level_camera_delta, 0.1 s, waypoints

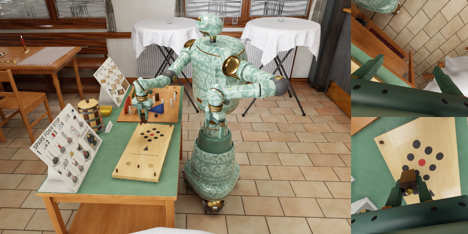R -205 797 1360, -1 100 1, 96 1 -27, 29. L 183 744 1127, 0 100 0, 47 0 -88, 110. Base. Camera 942, -1 51 86, 100 2 0

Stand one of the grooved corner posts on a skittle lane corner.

R568502477499504499490 L500500500 B500500501
